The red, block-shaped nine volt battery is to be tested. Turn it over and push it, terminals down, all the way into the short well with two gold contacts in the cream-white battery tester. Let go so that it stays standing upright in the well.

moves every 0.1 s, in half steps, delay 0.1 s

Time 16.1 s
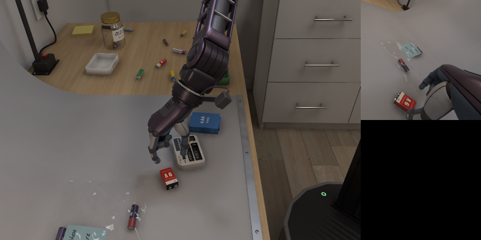C539 R490621370508598481407500464027t513512604i512566605m505537563r492534555l482533550e531551445

R496522495447500481500
R499528498456500484500
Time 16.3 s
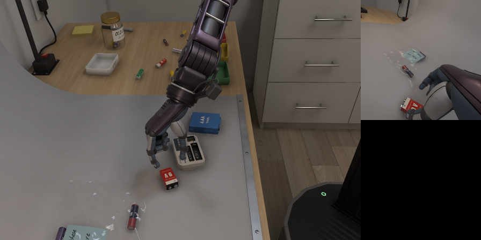C539 R490622369515591462407500463027t513512604i512566605m505537563r492534555l482533550e532554449

R500530500470500488500
R500530500482500494500
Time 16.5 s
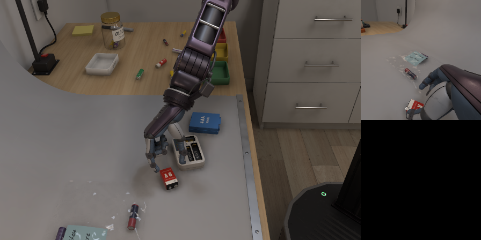C539 R489624368521583448407500463027t513512604i512566605m505537563r492534555l482533550e533557450

R502528499492500499500
R502526499
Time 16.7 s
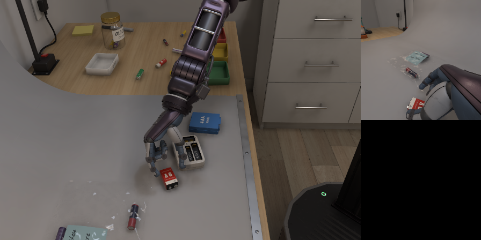C539 R489627368523578442407500463027t513512604i512566605m505537563r492534555l482533550e532557449

R503524500
R503522500
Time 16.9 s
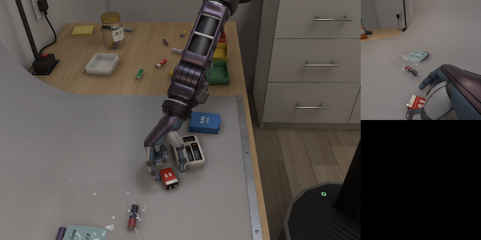C539 R489630368523578441407499463027t513512604i512566605m505537563r492534555l482533550e532558447

R503518500
R503512500e518564532
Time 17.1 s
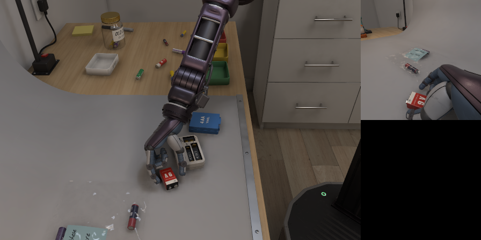C539 R489633368523578441407500463027t513512604i512566605m505537563r492534555l482533550e532558445

R503506500
Re522568544
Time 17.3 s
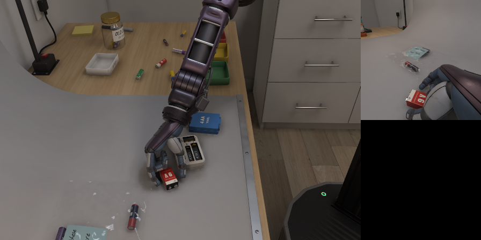C539 R489634368523578441407500463027t513512604i512566605m505537563r492534555l482533550e532559444

hold
hold
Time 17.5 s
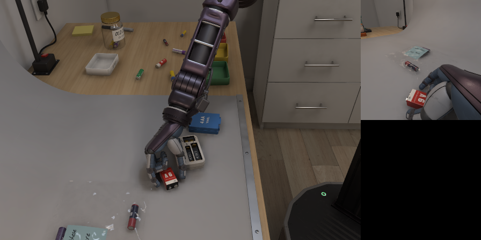C539 R489635367522578441407499463027t513512604i512566605m505537563r492534555l482533550e532562445

hold
hold
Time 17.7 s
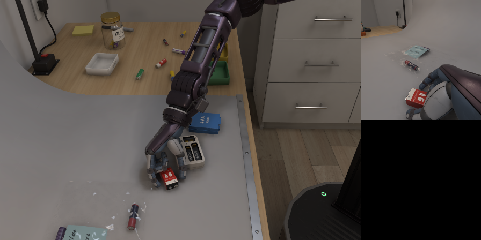C539 R489635369523578442407500463027t513512604i512566605m505537563r492534555l482533550e534567449

hold
R503498498
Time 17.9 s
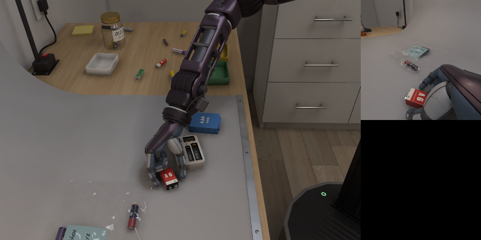C539 R489635369523578442407500463027t513512604i512566605m505537563r492534555l482533550e534567449

Rt500506500i500495500
hold
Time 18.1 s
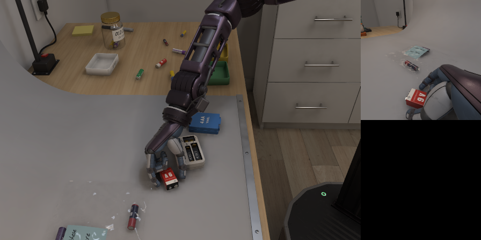C539 R489635368523578442407500463027t513512604i512566605m505537563r492534555l482533550e534567449

Ri500495500
Rt500504500i500495500
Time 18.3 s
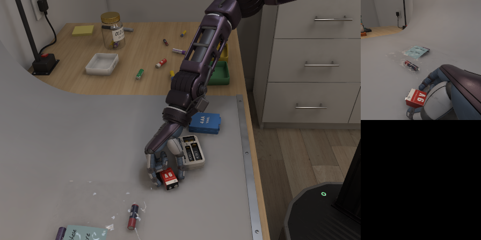C539 R489635368523578442407500463022t513516604i513563605m505536563r492534555l482533550e534567449

Rt500504500
Rt500504500i500495500
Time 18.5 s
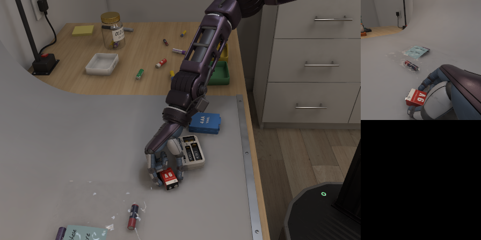C539 R489635368523578442407500463019t513518604i513561605m505536563r492534555l482533550e534567449

Rt500504500i500495500
Rt500504500i500495500
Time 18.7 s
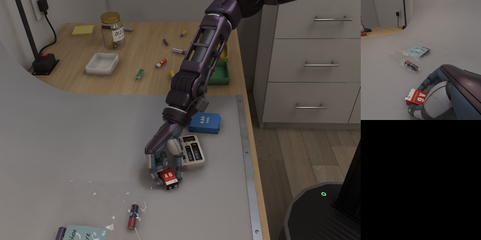C539 R489635368523578442407500463015t513520605i513559605m505536563r492534555l482533550e534567449

Rt500501500i500499500
Rt500506498i501494498m500500499r500500499l500500499
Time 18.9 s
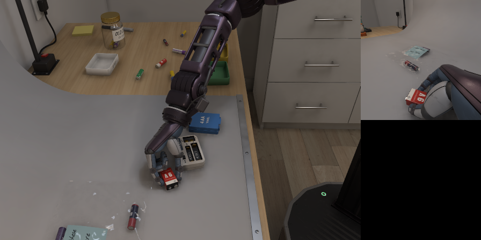C539 R489635368523578442407500463013t513521605i513557606m505536563r492534555l482533550e534567449

Rt500512497i501489497m501500497r500500497l500500498
Rt501515496i502485496
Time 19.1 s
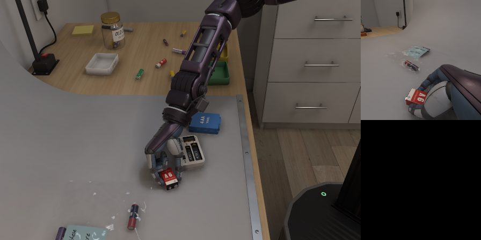C539 R489635368523578442407500463012t513522604i513557605m505536562r492534555l482533550e534567449

Ri502486496m500500497l501500498
Rt501515496i502485496m500500497r500500498l501500498
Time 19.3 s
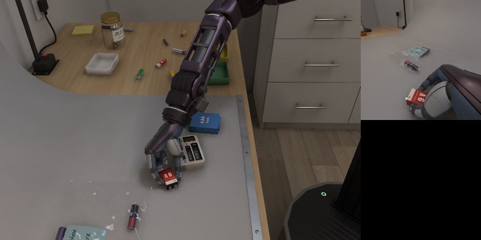C539 R489635368523578442407500463011t513522604i513556605m506537560r492534553l482533548e534567449

Rr500500498
Rt502515496m500500497r500500498l500500498
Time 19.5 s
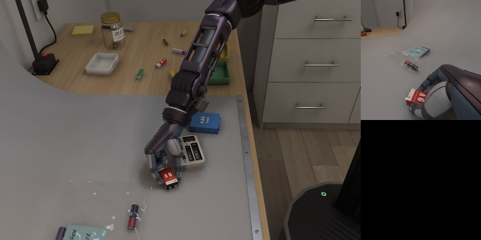C539 R489635368523578442407500463011t513522604i513556605m505537558r492534552l483533547e534567449

Rr499500498l500500498
hold
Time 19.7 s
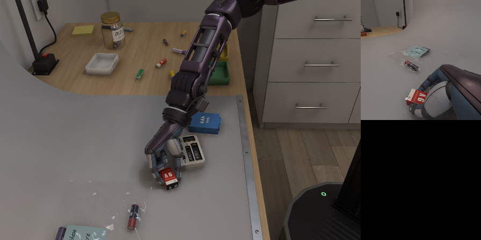C539 R489635368523578442407500463011t513522604i512556605m506537557r492534551l483533546e534567449

R503492500m500500498r500500498l500500498e499490498
R503480500e499478498
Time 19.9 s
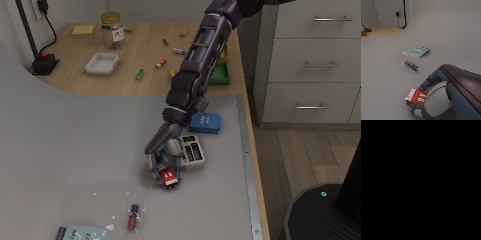C539 R489635368523578442407500463011t513522604i512556605m505537556r491534550l482533545e534567449

R504466499e500466500
R504454499m500501498r500501499l500501499e501456502
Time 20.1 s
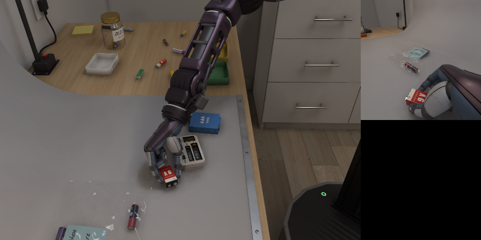C539 R489632368523578442407500463011t513522604i512556605m505537554r492534549l482533544e534565449

R504442499e498446501
R504436499e497438502
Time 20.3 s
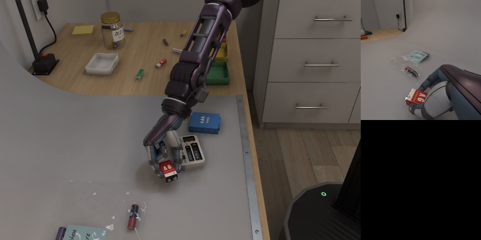C539 R489627368523578441407500463012t513522604i512556605m505537553r492534548l482534544e534561449

R504442499e497444502
R504452499t501515496r499501499l500501499e500454503
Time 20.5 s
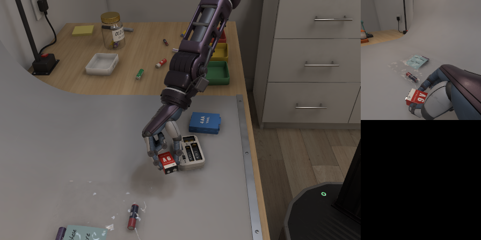C539 R489621368523578441407500463012t513522604i512556605m505538553r492535548l482534543e534555449

R504456499e501460502
R504452499e501454502
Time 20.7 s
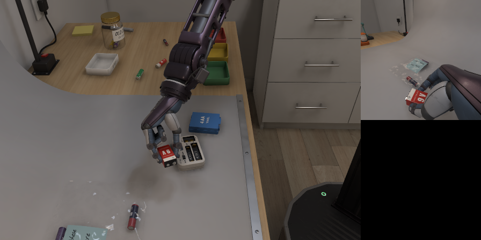C539 R489617368523578442407500463012t513522604i512556605m505538553r492535547l482535543e534550449

R503450500e500450500
R504452499e500454500
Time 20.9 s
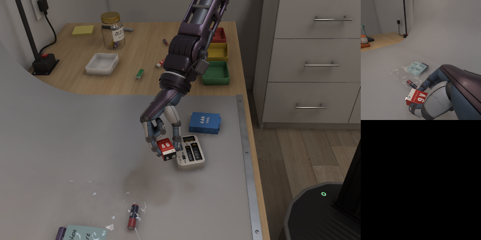C539 R489612368523578442407500463012t513522604i512556605m505538553r491536547l482535543e534545449

R504452499e501454502
R504452499e501454502
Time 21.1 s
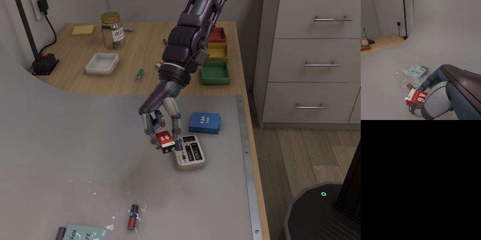C539 R489608368523578442407500463012t513522604i512556605m505538553r491536547l482535543e534541449

R504452499e501454502
R504460499e503462500
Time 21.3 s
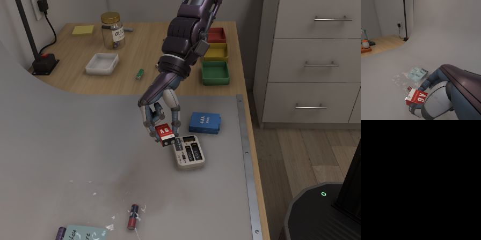C539 R489603368523578442407500463012t513522604i512556605m505538553r491536547l482535543e534536449

R504472499e503476500
Re503490500
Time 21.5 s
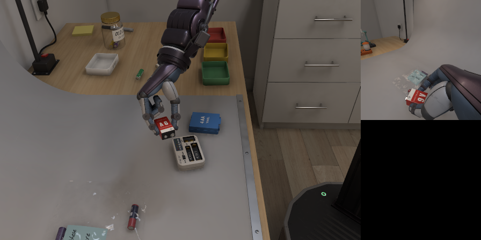C539 R489599368523578441407500463012t513522604i512556605m505538553r491536547l482535543e534532449

hold
hold
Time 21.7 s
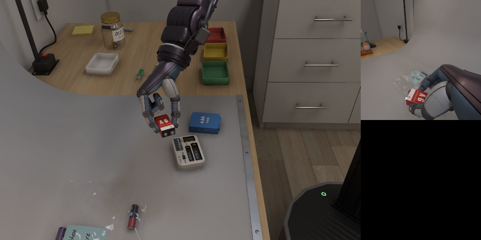C539 R489598368523578442407500463012t513522604i512556605m505538553r491536547l482535543e534530449

hold
hold
R505500503506500501500
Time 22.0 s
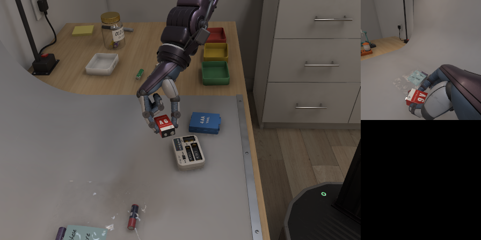C539 R489599368523578442407500463012t513522604i512556605m505538553r491536547l482535543e534531449

R511504507512500503500
R514506512522500505500
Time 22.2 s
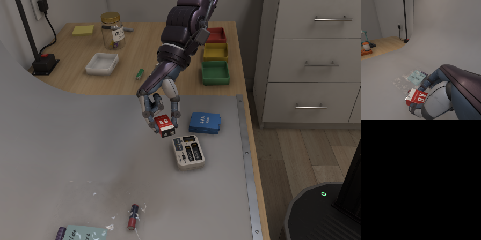C539 R489599369523578442407500463012t513522604i512556605m505538553r491536547l482535543e534530448

R515510519533502509500
R514516527544506513500
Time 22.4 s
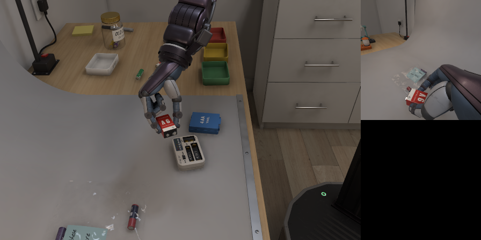C539 R490600370523582448407502462012t513522604i512556605m505538553r491536547l482535543e534528448

R518520529551504513500
R519526531558504515500
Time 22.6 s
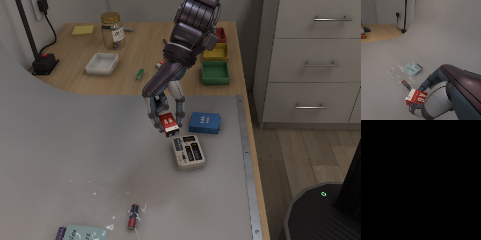C539 R491602373518590460407503464012t513522604i512556605m505538553r491536547l482535543e534530450

R521530532562502517500
R523534535568502518500
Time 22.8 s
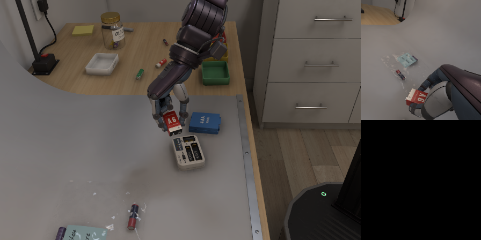C539 R492605376513596477406505466012t513522604i512556605m505538553r491536547l482535543e534529448

R524536537568504518500
R524538537568504518500
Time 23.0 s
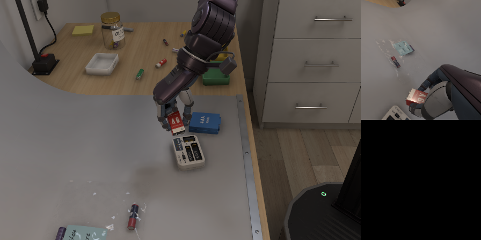C539 R494608381507600499405506468012t513522604i512556605m505538553r491536547l482535543e533530445

R522540537567504516500
R522542534562504514500e509522421
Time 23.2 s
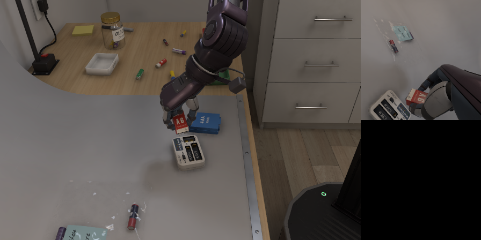C539 R496612385501598521404507471012t513522604i512556605m505538553r491536547l482535543e533531438

R521542532560502514500e513520413
R518540529551502513500e518520417
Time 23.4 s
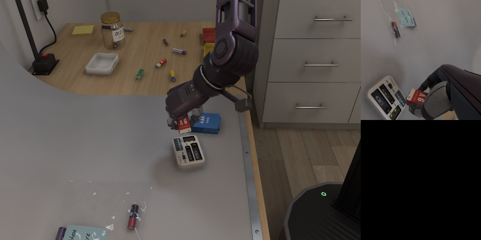C539 R498616389496591541404508474012t513522604i512556605m505538553r491536547l482535543e534534431

R515534522542502510500e522524428
R511530517529502508500e523528448
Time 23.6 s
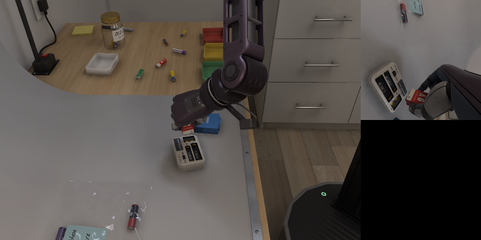C539 R499620393492582557403508476012t513522604i512556605m505538553r491536547l482535543e536536423

R509524511519502505500
R505514506510500503500
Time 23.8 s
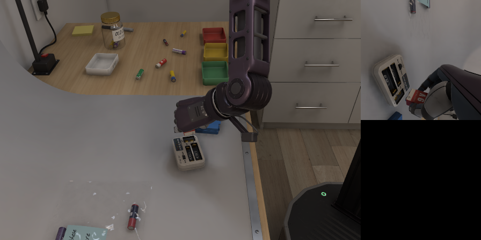C539 R500623395491574566403507478012t513522604i512556605m505538553r491536547l482535543e538538417

R504506502
hold
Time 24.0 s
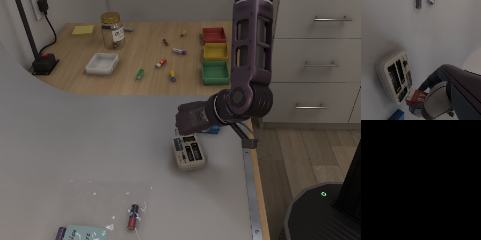C539 R500625396490572569403507479012t513522604i512556605m505538553r491536547l482535543e540541415

hold
hold
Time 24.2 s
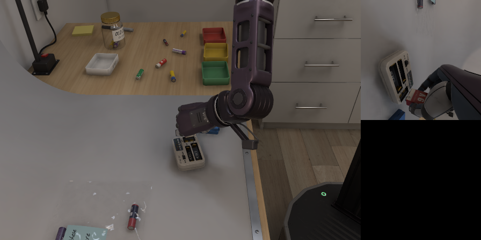C539 R500625396490571569403507478012t513522604i512556605m505538553r491536547l482535543e540541415

R502500499
R502502499
R502506499
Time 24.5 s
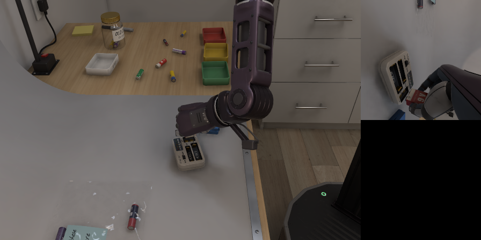C539 R500625396490571569403507478012t513522604i512556605m505538553r491536547l482535543e540541415

R502508499
R502510499502500499500
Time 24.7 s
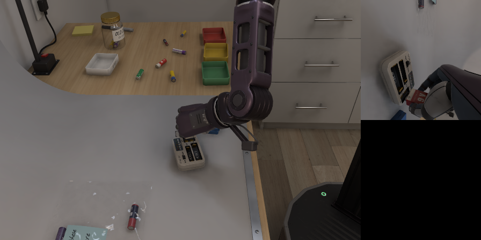C539 R500626396490571569403507478012t513522604i512556605m505538553r491536547l482535543e540541414

R502508499
R504508499
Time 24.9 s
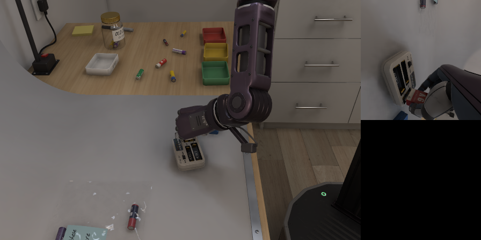C539 R500627396490571570403508478012t513522604i512556605m505538553r491536547l482535543e541542414

R503508500
R503508500
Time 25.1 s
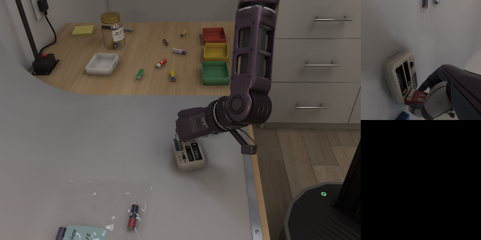C539 R500628396490571570403508478012t513522604i512556605m505538553r491536547l482535543e542543413

R502508499
R503496500
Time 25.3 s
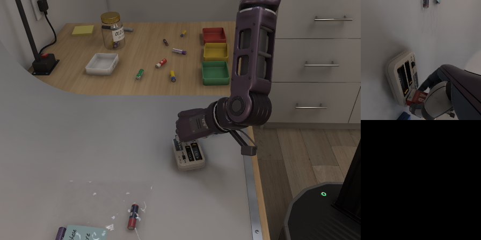C539 R500629396490571570403508478012t512522604i512556605m505538553r491536547l482535543e542544413

R503496500
hold
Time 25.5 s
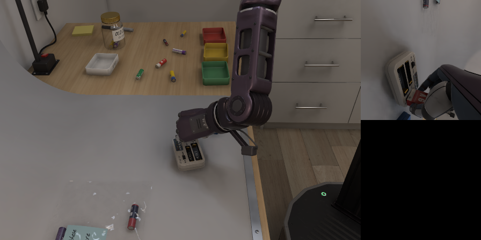C539 R500628396490571570403508478012t512522604i512556605m505538553r491536547l482535543e542544413

hold
hold
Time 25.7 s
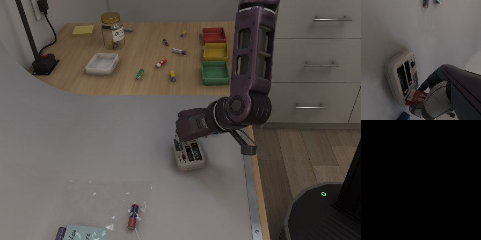C539 R500629396490571570403508478012t512522604i512556605m505538553r491536547l482535543e542544413

hold
R498498501498500501500
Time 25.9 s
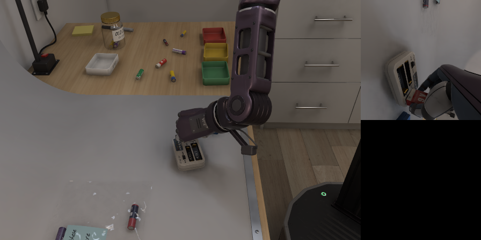C539 R500629396490571570403508478012t512522604i512556605m505538553r491536547l482535543e542544413

R497498502
R497498505
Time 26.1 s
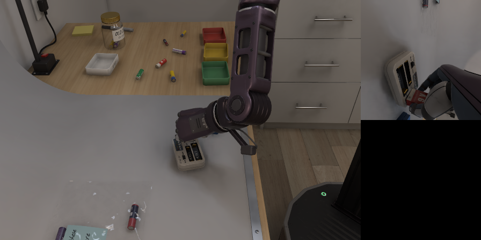C539 R500629396490571569403508478012t513522604i512556605m505538553r491536547l482535543e542544413

R497498505
R500498503502500503500
